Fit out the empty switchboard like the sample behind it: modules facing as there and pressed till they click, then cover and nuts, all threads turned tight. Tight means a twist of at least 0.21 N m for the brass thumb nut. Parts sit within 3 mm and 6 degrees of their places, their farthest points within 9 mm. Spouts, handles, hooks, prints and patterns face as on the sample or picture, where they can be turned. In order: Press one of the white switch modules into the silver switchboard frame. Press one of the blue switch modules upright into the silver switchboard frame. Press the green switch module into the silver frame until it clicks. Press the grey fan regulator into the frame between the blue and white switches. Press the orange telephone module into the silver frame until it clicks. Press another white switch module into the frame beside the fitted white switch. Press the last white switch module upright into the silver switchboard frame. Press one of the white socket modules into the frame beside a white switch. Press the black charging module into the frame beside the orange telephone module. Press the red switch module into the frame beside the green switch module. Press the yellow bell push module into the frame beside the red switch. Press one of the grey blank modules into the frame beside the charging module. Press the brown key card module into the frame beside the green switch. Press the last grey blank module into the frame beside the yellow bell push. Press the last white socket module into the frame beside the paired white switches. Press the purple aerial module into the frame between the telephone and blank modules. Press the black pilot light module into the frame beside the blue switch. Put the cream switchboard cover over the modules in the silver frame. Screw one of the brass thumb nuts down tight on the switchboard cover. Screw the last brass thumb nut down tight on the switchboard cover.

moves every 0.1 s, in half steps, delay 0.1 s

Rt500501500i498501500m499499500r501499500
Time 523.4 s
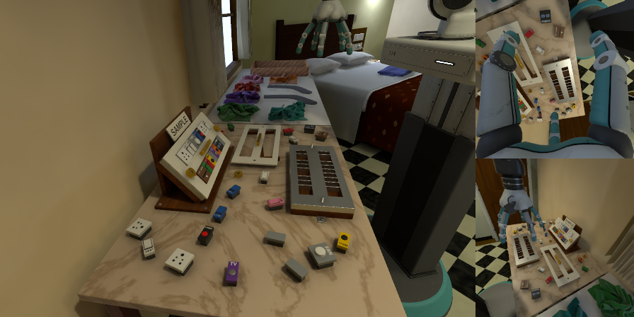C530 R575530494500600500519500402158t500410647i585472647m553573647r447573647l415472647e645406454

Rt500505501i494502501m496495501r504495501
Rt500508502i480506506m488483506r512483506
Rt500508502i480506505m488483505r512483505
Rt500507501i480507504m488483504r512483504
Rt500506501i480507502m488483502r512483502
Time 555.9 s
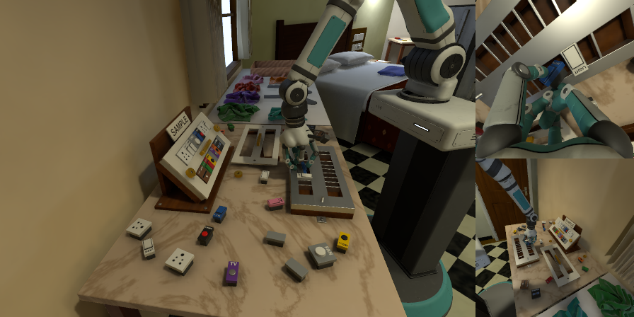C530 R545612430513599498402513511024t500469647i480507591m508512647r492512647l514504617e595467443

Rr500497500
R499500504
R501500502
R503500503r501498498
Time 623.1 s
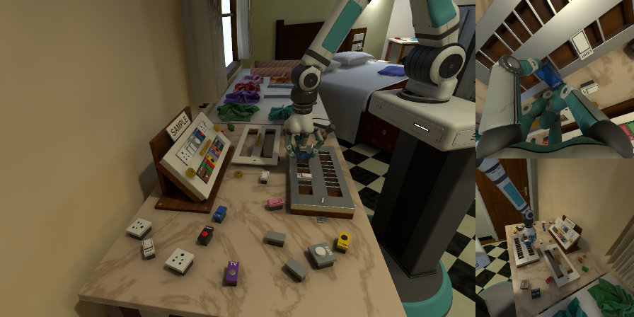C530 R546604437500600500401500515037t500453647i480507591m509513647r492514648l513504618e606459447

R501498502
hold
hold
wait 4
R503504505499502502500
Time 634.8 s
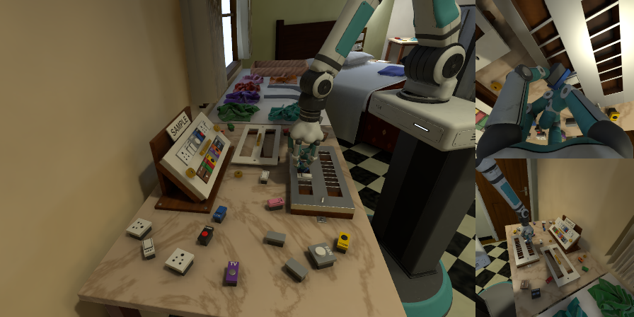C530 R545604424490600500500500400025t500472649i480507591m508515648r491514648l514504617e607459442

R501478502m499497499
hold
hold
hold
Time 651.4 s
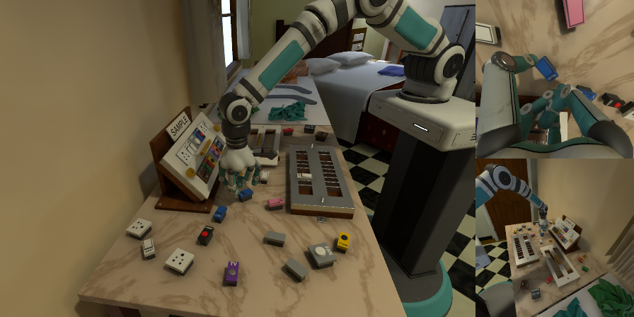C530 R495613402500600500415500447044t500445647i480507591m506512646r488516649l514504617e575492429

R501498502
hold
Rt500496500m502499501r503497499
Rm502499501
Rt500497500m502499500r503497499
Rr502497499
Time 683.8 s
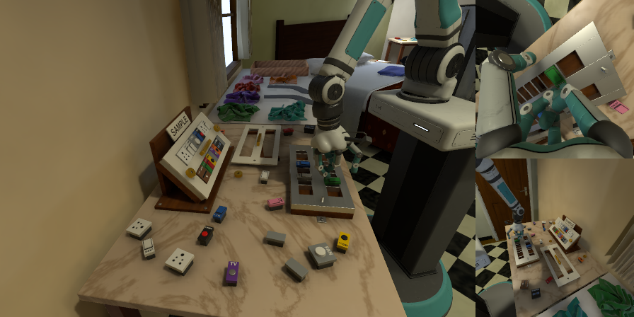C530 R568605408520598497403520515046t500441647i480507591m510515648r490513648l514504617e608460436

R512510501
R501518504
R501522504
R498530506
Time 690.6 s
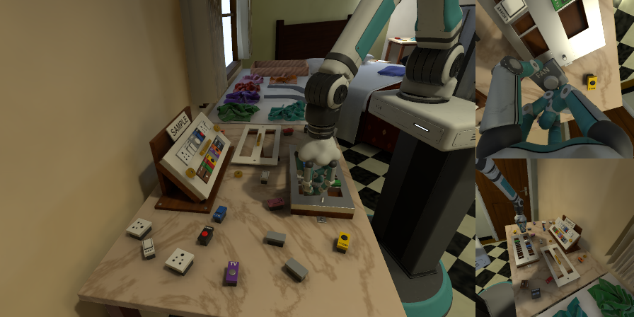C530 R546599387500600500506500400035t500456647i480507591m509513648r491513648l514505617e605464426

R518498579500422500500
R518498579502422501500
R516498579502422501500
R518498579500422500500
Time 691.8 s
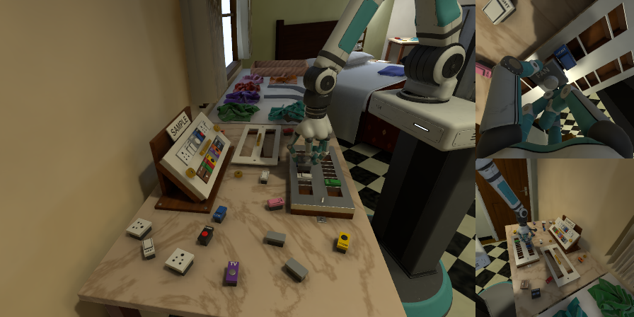C530 R554604426500600500599500486035t500456647i480507591m509513648r491513648l514505617e610458443

hold
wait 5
R499504502496500499500
R498510501493500496500
R499516502
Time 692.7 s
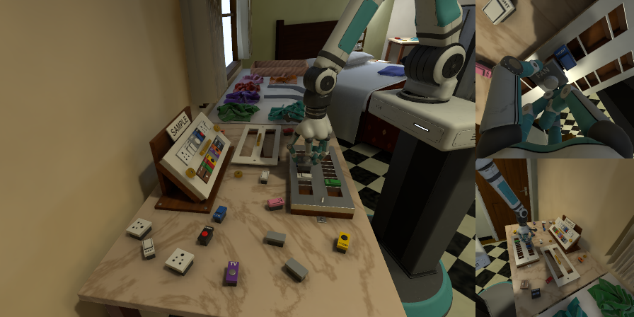C530 R553604426500600499599499485035t500456647i480507591m509513648r491513648l514505617e609458443

R501520502
R501518502
R501512502
R501510502
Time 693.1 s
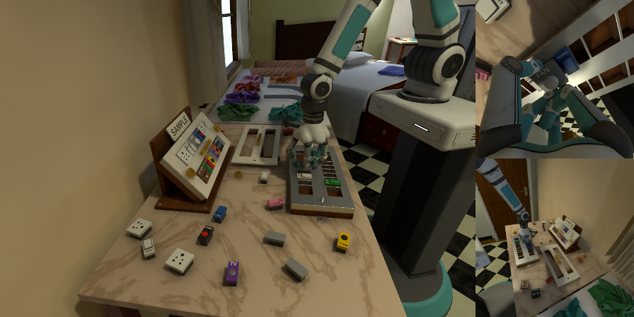C530 R553608426502600498599498485035t500456647i480507591m509513648r491513648l514505617e605460442

R501510502
R501512502
R501512502
hold
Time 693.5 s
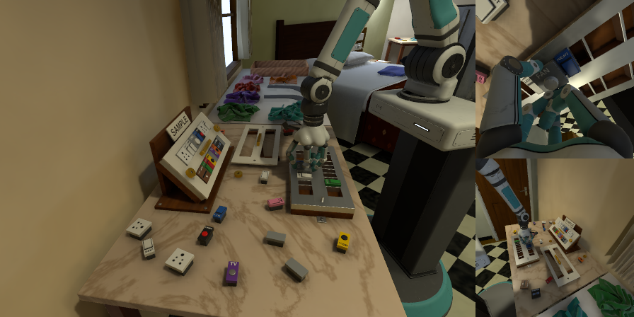C530 R553610426502600497599498485035t500456647i480507591m509514648r491514648l514505617e604461442

R499506502
hold
hold
R499498502t500501500l502501498
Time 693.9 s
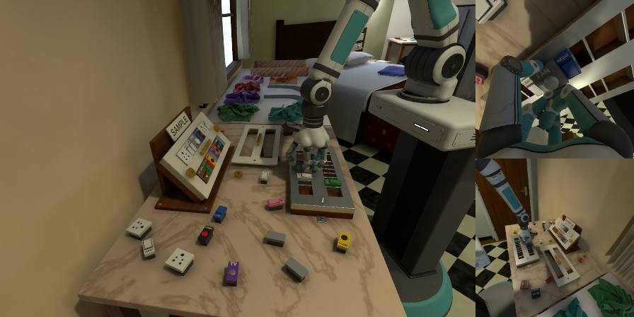C530 R553611426502600497599498485035t500456647i480507591m509514648r491514648l514505617e603461442

R499496502m500494498r500494498
hold
hold
Rt500496500m500499499r499501500
Rt500495501
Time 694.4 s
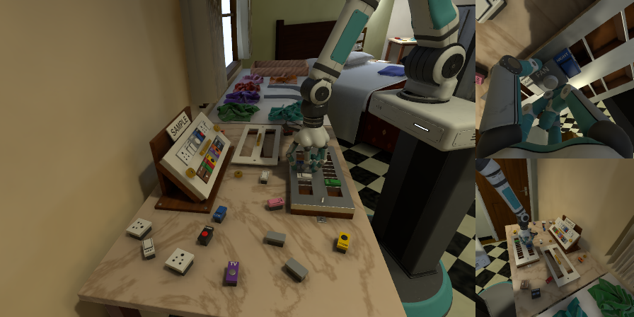C530 R553611426502600498599498485036t500454648i480507591m509513648r491513648l514504618e603461442

Rm500499500
Rt500496501r500499500
Rt500497500
hold
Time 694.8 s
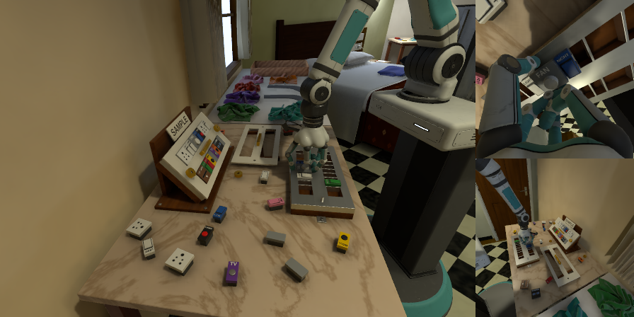C530 R553611426502600497599498485041t500448649i480507591m509514648r491515648l514504618e603461442

hold
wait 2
R504474501503500513500t500493499r500499500l503501495
R504452501506500524500
R482462504507500529500
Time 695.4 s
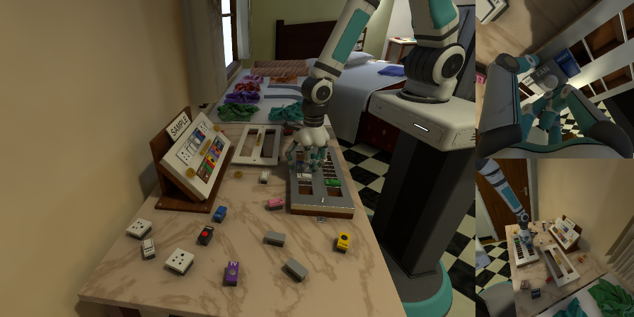C530 R553609426498600498599502485044t500445648i480507591m509514648r491515649l514504618e606460442

R459490507508502525500
R467510506504502516500t500500499
R489510501
hold
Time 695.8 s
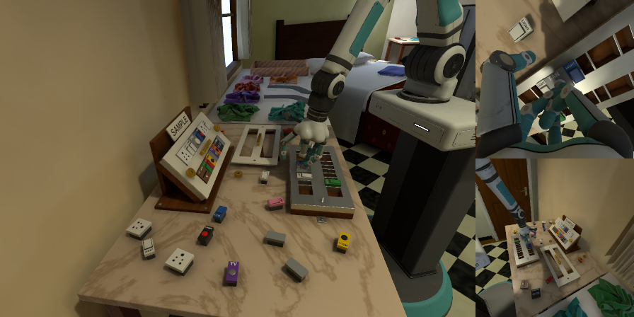C530 R547606427481598503597519485045t500440647i480507591m509512648r491514648l514504617e610458442

Rt500501500
Rr499501500
R503504503
R505514504
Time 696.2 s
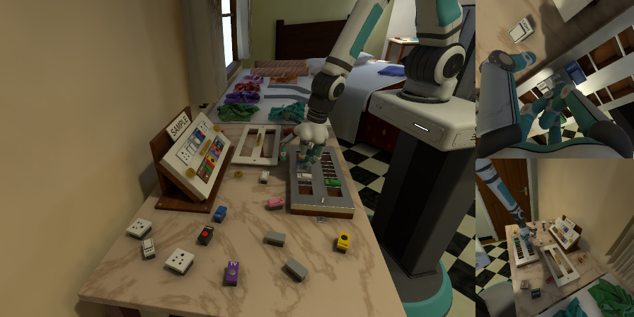C530 R547606427480598503597520485044t500441647i480507591m509512648r491513648l514504617e610458442

R512530503
R514540504m501503502r500504502
R507538504m501506503r500506504
R500532506
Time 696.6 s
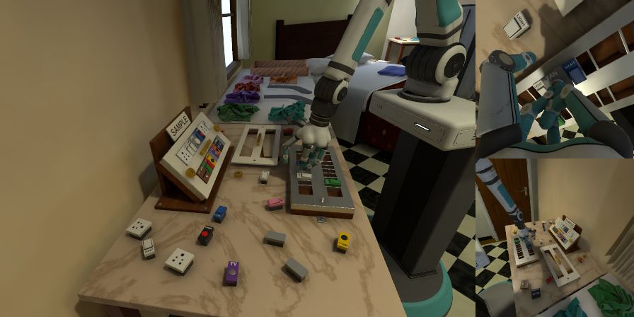C530 R549609426480598503597521485033t500441647i480507591m506501641r492502641l514504617e608459441

R502528507r498513508
R500516506
R494488507
R488468507
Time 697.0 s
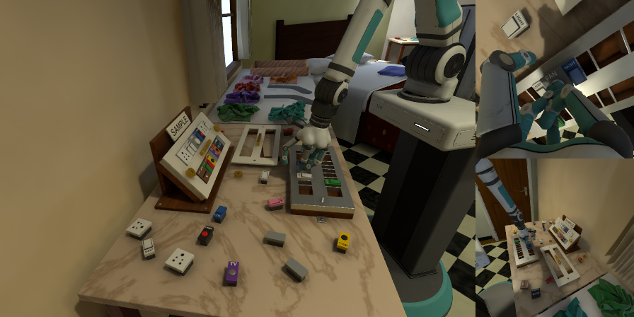C530 R549609426480598503597521485032t500441647i480507591m506501641r493501641l514504617e608459440

R495474505t500502499m501506503r500508504
Rm501503501r499503501
hold
hold
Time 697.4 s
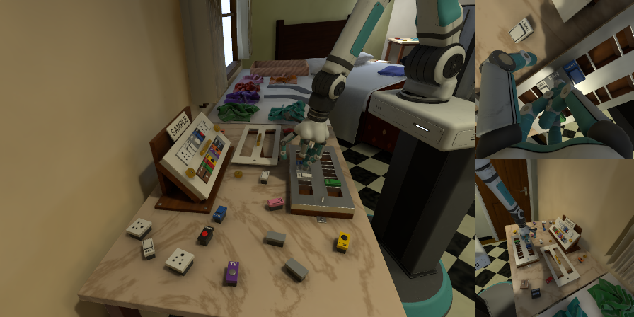C530 R547605427480598503597520485042t500443646i480507591m508512647r492513648l514504617e611457442

R502496501t500499501
Rt500498501
hold
R501500502
R503508503
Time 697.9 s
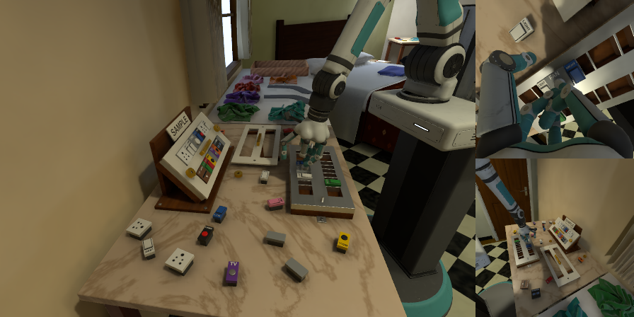C530 R547605427480598503597520485044t500441647i480507591m509513647r491513648l514504617e611457442

R507518504
R514530504
R515538504
R508538502
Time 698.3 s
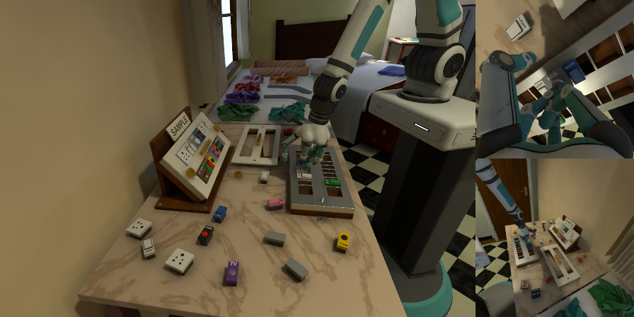C530 R549608427480598503597520485039t500441647i480507591m509508645r491508645l514504617e609458441

R500534500r499510506
R499528502
R499520504
R492494506
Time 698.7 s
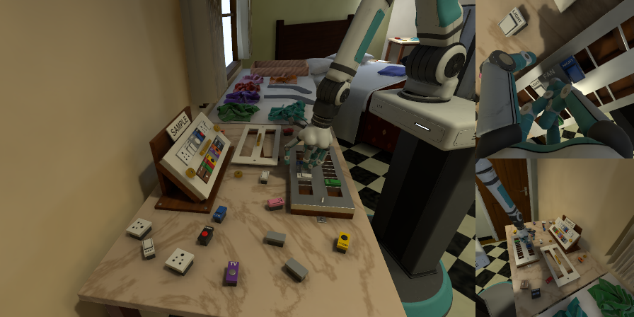C530 R550610426480598503597521485032t500441647i480507591m507499639r494499639l514504617e608459440

R486470507
R491472504t500502499m502508505r498509505
Rm501504502r499504502
Rt500502499
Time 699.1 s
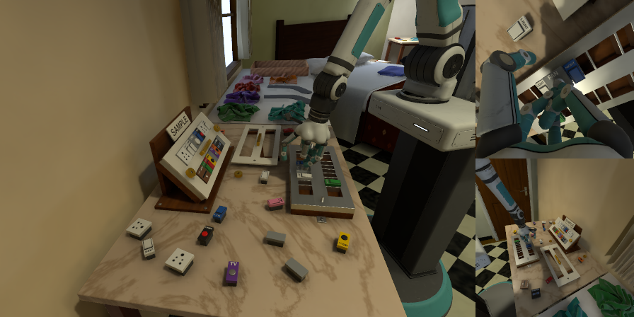C530 R548605427480598503597520485042t500441647i480507591m509511647r492512647l514504617e611457442

Rm500501500
hold
R498496501t500498501
R495496503t500497501
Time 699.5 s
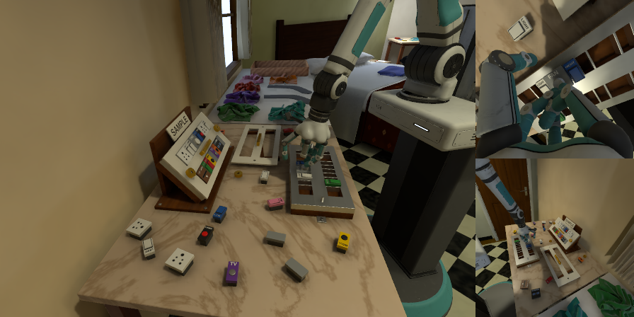C530 R548605427480598503597520485042t500443646i480507591m509513647r491513648l514504617e611457442

R497500503
R499502502
R503508503
R507516504
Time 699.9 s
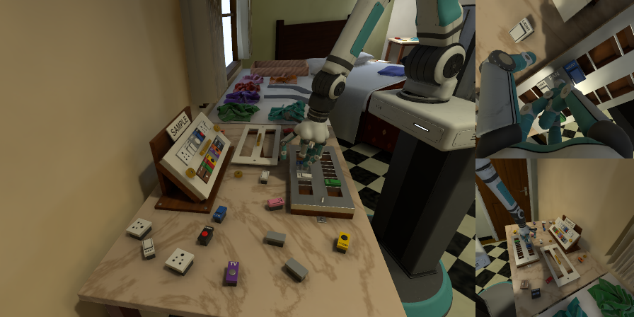C530 R547605427480598503597520485044t500441647i480507591m509513647r491513648l514504617e611457442

R511528505
R515538504
R510538501
R502532501
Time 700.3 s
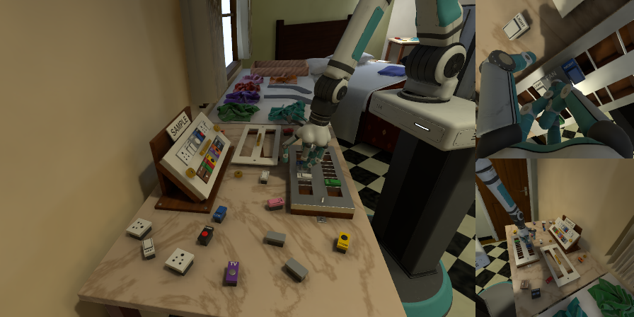C530 R549609427480598503597520485034t500441647i480507591m507504642r493503642l514504617e608459441

R499528502
R499522504
R492494506
R484470506
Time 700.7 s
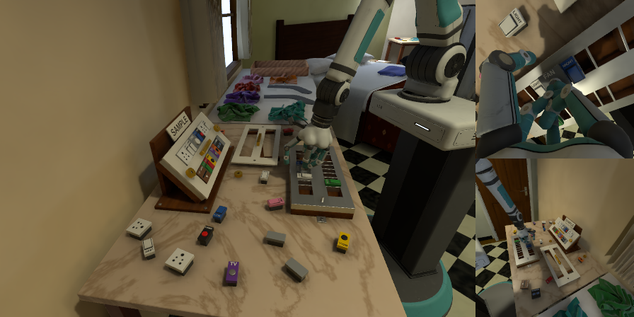C530 R550610426480598503597521485032t500440647i480507591m507500639r494499639l514504617e608459440

R491472504t500503499m501508504r498509505
Rm501503501r499504502
hold
hold
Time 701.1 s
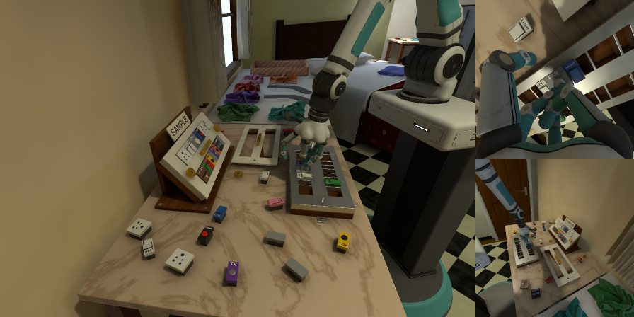C530 R548605427480598503597520485041t500443646i480507591m508512646r492512647l514504617e611457442

R498496501t500499500
R496496501t500498501
Rt500498501
R501502502
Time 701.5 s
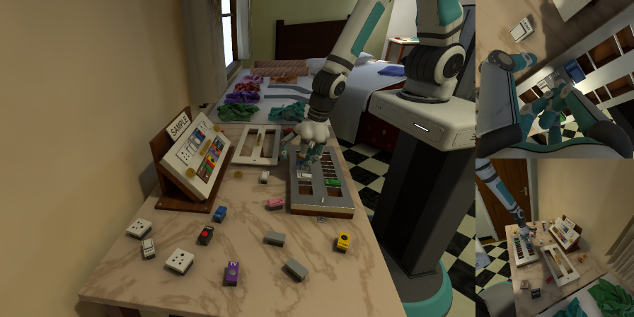C530 R547605427480598503597520485043t500442646i480507591m509513646r491513648l514504617e611457442

R503508505
R507518506
R512530503
R516538502m500501501
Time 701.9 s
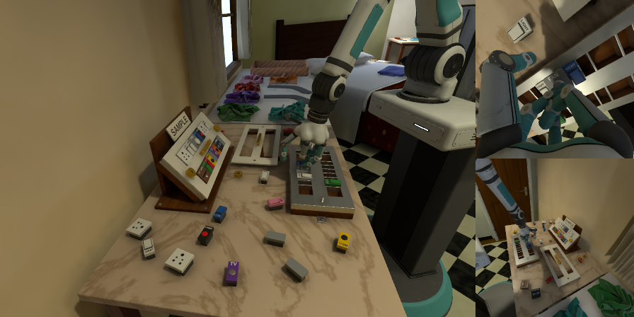C530 R547607427480598503597520485042t500441647i480507591m509512646r492511647l514504617e610458442

R510538503
R499534502
R499528502
R499520504
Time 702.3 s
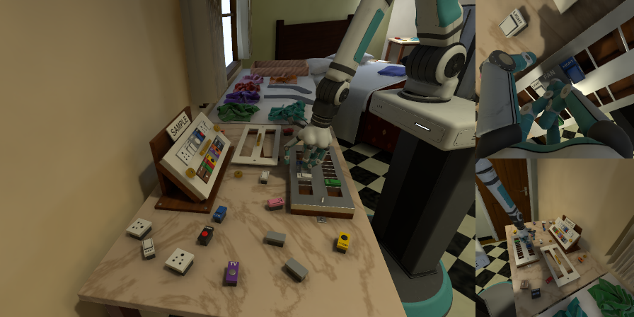C530 R550610426480598503597520485032t500441647i480507591m507500639r494499640l514504617e608459440

R492494506m502513508
R484470506t500501500
R491472504t500502499m501508504r498510505
Rm501503501r499504502
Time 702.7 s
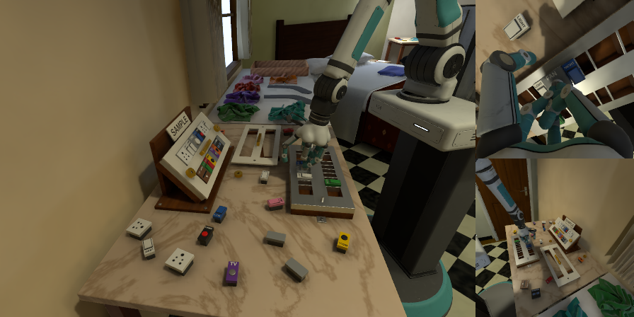C530 R548607427480598503597520485039t500441647i480507591m508510645r492509646l514504617e610458442

hold
hold
hold
R502498501t500498501
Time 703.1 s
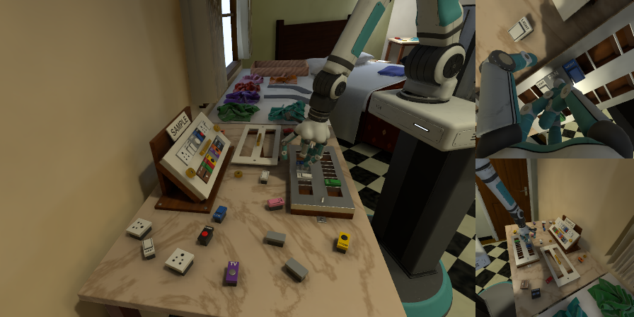C530 R548605427480598503597520485042t500443646i480507591m509513646r491513648l514504617e611457442

R504506501
R506516502
R508520502t500499500
R510522503
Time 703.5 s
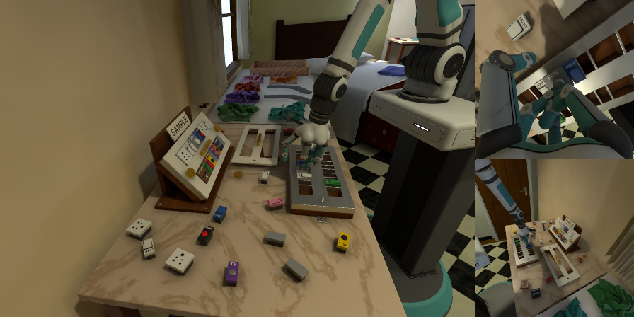C530 R548607426480598503597520485041t500441647i480507591m509512646r492510647l514504617e610458441

R509528505m500503502r499505503
R507530504m500505503r499507504
R503528505
Rr499511506
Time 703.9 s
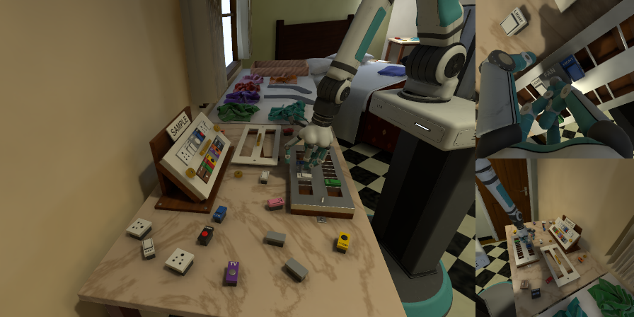C530 R551609426480598503597520485034t500441647i480507591m508503641r492502642l514504617e609458441

hold
hold
R500522506
R504522507
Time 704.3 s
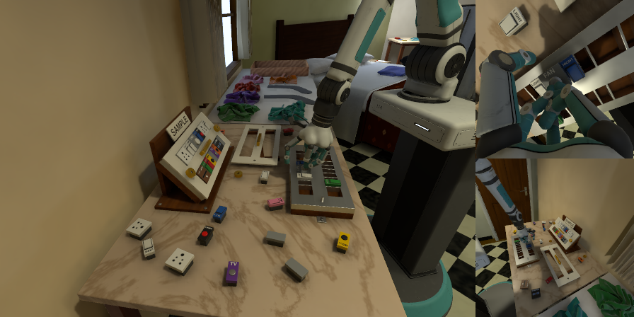C530 R550609426480598503597521485032t500440647i480507591m506502640r494500641l514504617e609459440

R505522505
R507522506
hold
R504522507
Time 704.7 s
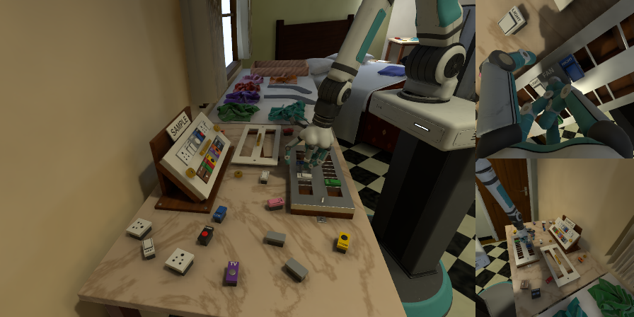C530 R551609426479598503597521485032t500440647i480507591m506500639r493498640l514504617e609458440

hold
hold
R498508508
R494494509
R494484507t500503500
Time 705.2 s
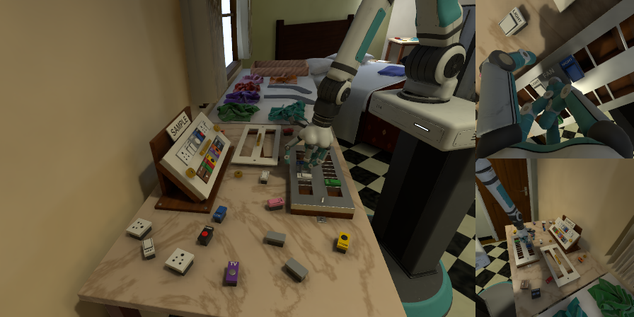C530 R550609426480598503597521485033t500440647i480507591m505503641r493501642l514504617e609458441

R498478501m502506504r500509505
R506484500m499500500r502503501
R512498501m501502501r499503501
R512510501
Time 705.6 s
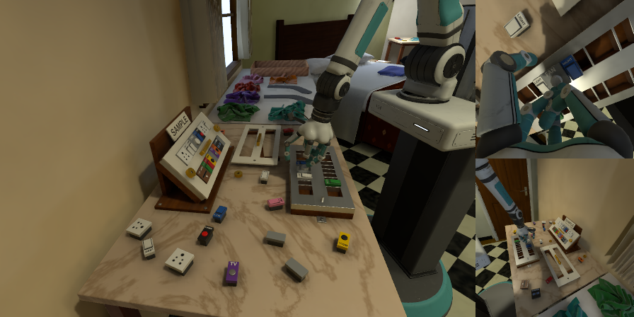C530 R550606426480598503597520485039t500443647i480507591m508510646r493511647l514504617e612457442

R506510502t500498500
Rt500497500
hold
hold
R503502503
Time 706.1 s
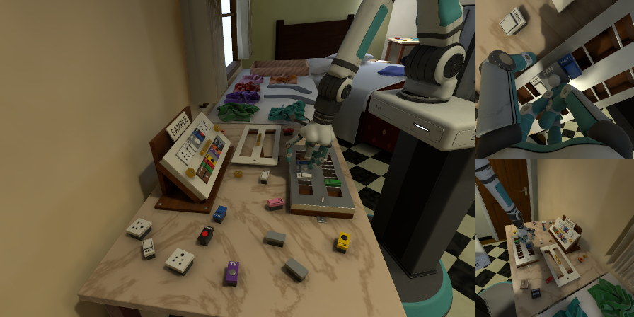C530 R551607426480598503597520485044t500441647i480507591m509513647r491513648l514504617e611457441

R504508501
R504514501
R506516502
R503516503
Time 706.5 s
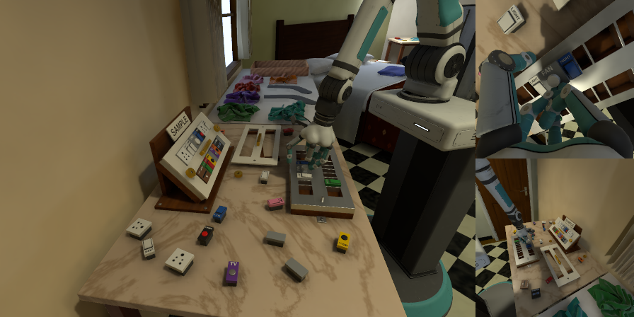C530 R552609426480598503597520485042t500441647i480507591m509511646r492511647l514504617e610458441

R499512504
hold
Rr499503502
hold
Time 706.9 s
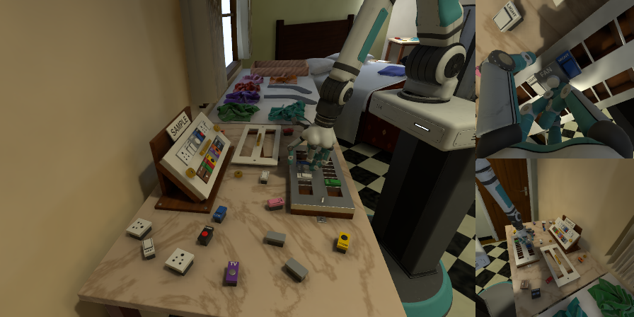C530 R553609426481598503597520485042t500441647i480507591m509511646r492511647l514504617e610458440

R495498503
R493484504
R489476503
R487476503
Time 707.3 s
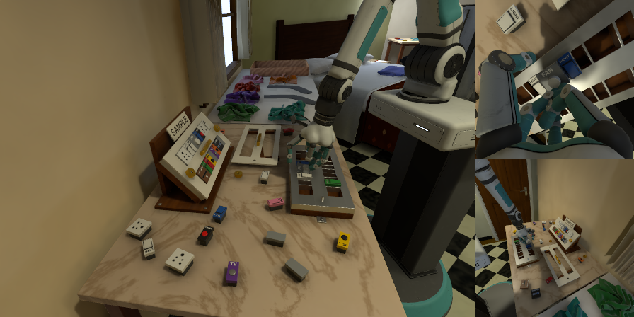C530 R552607426481598503597520485045t500441647i480507591m509513647r491514649l514504617e611458441

R487484503
R493494504
hold
hold
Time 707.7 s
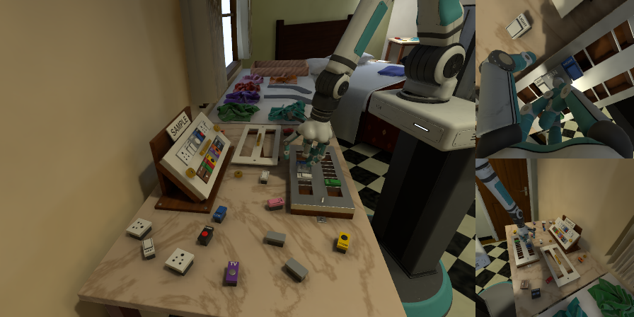C530 R549605427480598503597520485045t500441647i480507591m509513647r491514649l514504617e612457442

R493498502
R487500503
R493508504
R503520505
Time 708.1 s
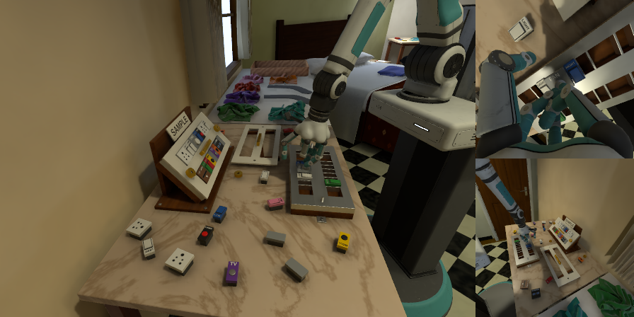C530 R547605427480598503597520485045t500441647i480507591m509513647r491514649l514504617e611457442

R514530504
R517540505
R511538505
R503530505
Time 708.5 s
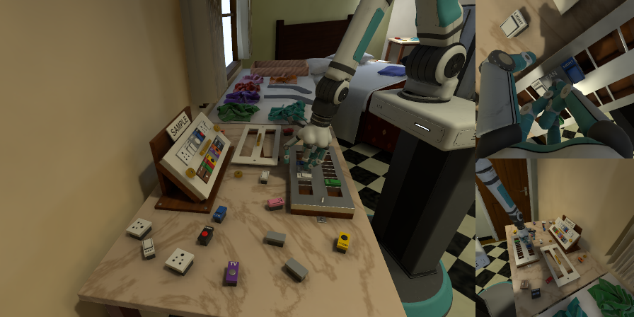C530 R550610427480598503597520485035t500441647i480507591m508504642r493503642l514504617e608459441

R503524503
R501516504
R488490505
R479466502
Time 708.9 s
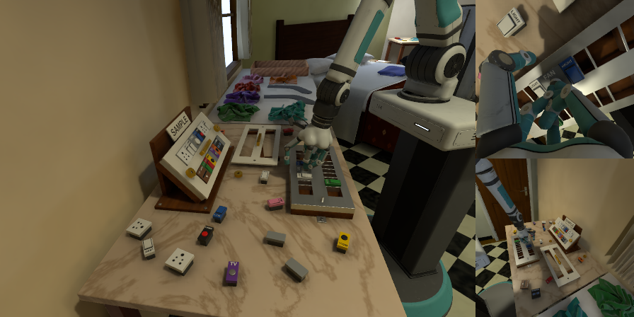C530 R550610427480598503597520485033t500440647i480507591m507503642r494502642l514504617e608459440

R485470502t500502500
R498484501t500503499
hold
Rt500501500
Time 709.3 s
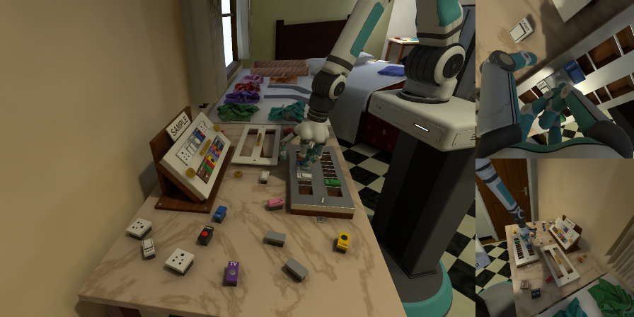C530 R547605427480598503597520485043t500443646i480507591m509513647r491514648l514504617e611457442

R499498502t500498501
R496498507500502500500
R489496518500506500500
R471494538499516498500t500499500
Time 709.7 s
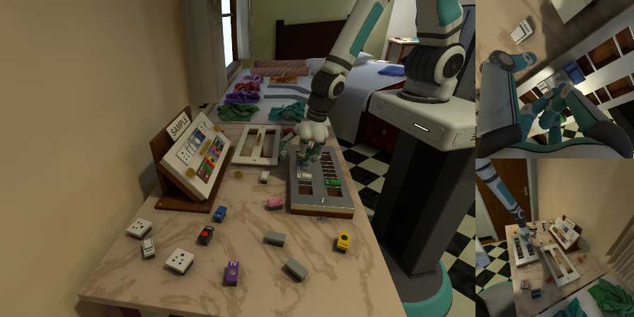C530 R546605428480598503597520484044t500441647i480507591m509513647r491514648l514504617e611457442

R452492562499528496500
R434492584499538496500
R419492598497544495500
R413494605497546495500
